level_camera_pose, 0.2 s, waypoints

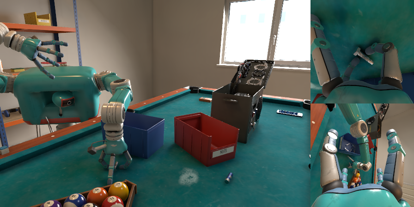R -382 58 837, 82 45 34, 50 -31 -80, 126, tips 0 -73 123, 72 0 123, 0 72 123, -72 0 123. L -142 433 661, -1 100 0, -100 -1 2, 24, tips 0 19 111, 96 0 108, 0 -19 111, -96 0 109. Camera 433, 0 27 96, 100 0 0
R404514459582545534550469420126t500500500i500500500m500500500r500500500 L464608415499600500400499502024t500500500i500500500m500500500r500500500

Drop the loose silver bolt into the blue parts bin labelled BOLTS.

L464608415499600500400499502014t500495500m500505500
